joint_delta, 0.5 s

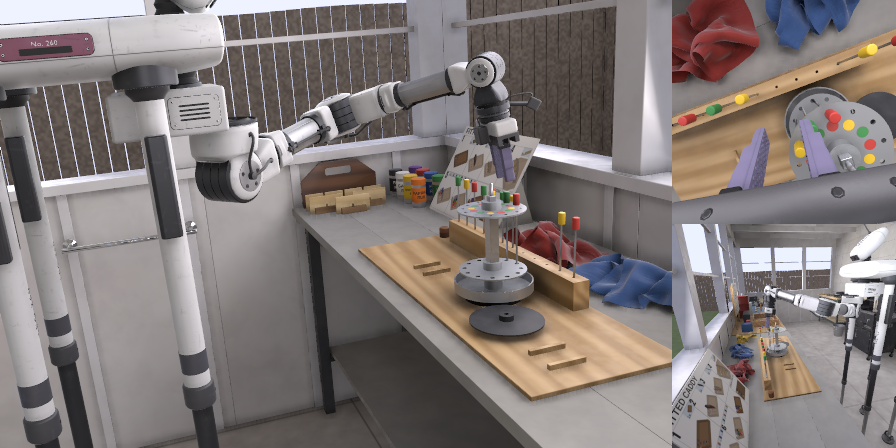R joints -40 100 78 90 87 95 -43, 815 -58 1098, 17 -2 -98, -14 -99 0, 34. Torso joints 684. Base. Camera 111 -1238 1376, 25 93 -26, 96 -28 -8

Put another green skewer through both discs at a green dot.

R472489521425521486534500 B500500500
